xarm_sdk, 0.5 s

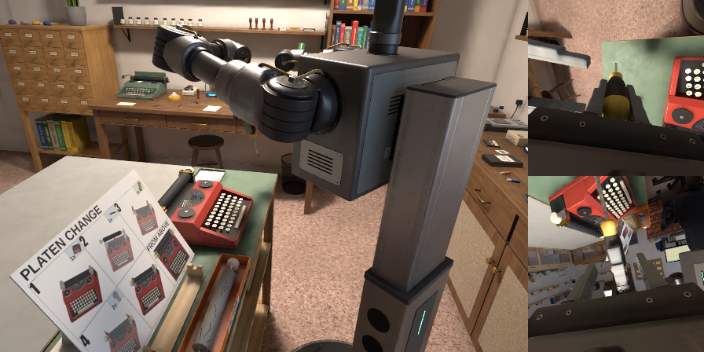R 579 -83 1100, -37 80 -48, -91 -42 0, 62. L 561 -45 1069, 18 -39 -90, -38 82 -43, 29. Base. Camera -406 723 1472, 68 -59 -44, -65 -76 2
right.set_servo_cartesian([579.2, -83.1, 1100.2, 180.0, 61.5, -64.9])
right.set_gripper_position(482)
left.set_servo_cartesian([561.5, -45.1, 1068.8, -154.7, -0.1, -155.3])
left.set_gripper_position(223)
base.move(0.0, 0.0, 0.0)

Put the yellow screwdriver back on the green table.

right.set_servo_cartesian([560.7, -42.6, 1076.4, 179.9, 61.3, -65.1])
left.set_servo_cartesian([561.5, -44.9, 1069.1, -154.6, -0.1, -155.3])
left.set_gripper_position(0)
